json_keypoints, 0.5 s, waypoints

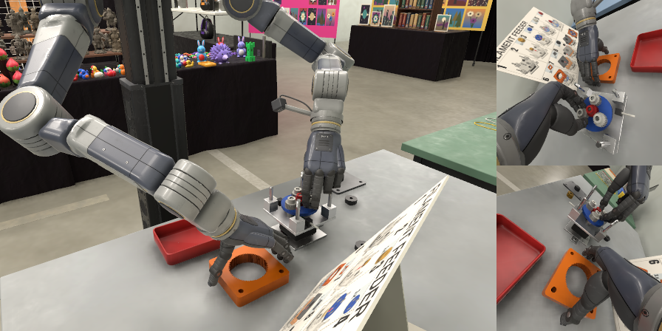R 529 -71 17, -1 0 -100, -1 100 0, 96, tips 15 -23 117, 21 117 117, 4 117 119, -13 118 115, -28 113 96. L 503 104 93, 0 -1 -100, -71 71 0, 15, tips 15 -30 125, 24 -60 126, 7 -61 125, -10 -42 56, -22 -42 51. Base. Camera 955 -346 472, -75 49 -44, 55 84 0
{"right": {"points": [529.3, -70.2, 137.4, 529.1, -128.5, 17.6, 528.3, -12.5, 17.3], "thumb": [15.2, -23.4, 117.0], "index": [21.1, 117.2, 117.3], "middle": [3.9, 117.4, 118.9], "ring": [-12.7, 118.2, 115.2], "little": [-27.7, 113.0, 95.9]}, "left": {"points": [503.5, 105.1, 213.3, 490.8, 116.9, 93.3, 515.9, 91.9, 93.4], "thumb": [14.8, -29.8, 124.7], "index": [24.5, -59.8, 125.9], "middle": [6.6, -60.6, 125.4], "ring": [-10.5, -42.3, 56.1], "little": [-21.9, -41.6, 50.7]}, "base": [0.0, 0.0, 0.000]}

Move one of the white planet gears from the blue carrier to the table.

{"right": {"points": [512.9, -96.5, 242.6, 495.2, -152.2, 122.8, 529.8, -41.5, 122.4], "thumb": [15.2, -24.2, 117.0], "index": [21.2, 117.9, 116.8], "middle": [3.9, 117.9, 118.8], "ring": [-12.7, 118.8, 114.8], "little": [-28.1, 114.5, 94.8]}, "left": {"points": [498.4, 113.9, 243.4, 491.0, 120.5, 123.4, 505.5, 106.0, 123.4], "thumb": [16.4, -39.8, 122.3], "index": [23.1, -53.2, 123.9], "middle": [6.4, -57.6, 124.4], "ring": [-10.7, -42.6, 55.8], "little": [-21.5, -41.6, 50.6]}, "base": [-0.1, 0.1, 0.000]}
